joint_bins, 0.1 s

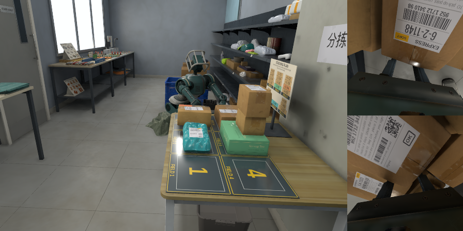R joints 70 20 -122 51 96 -50 -54, 528 -225 282, 0 -6 -100, 100 -1 1, 60. L joints 62 -10 -118 53 71 -64 32, 424 -36 273, 8 17 -98, -69 -70 -17, 44. Torso joints 22. Base. Camera 1627 -1943 1307, -66 67 -34, 71 71 3

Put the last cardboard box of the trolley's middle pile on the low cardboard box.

137 133 127 141 127 124 134 127 136 132 131 142 130 122 133 101 128 128 128 128
